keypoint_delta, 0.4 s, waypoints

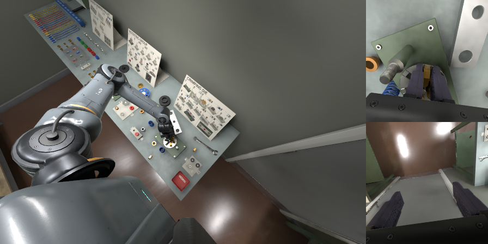R 495 320 -273, 0 100 0, -71 0 71, 94. L -106 876 232, 0 100 0, 97 0 26, 18. Base. Head 45 69. Camera 931, 0 93 36, 100 0 0

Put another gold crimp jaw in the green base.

L503484499500499499500499500 B500500500 E499500
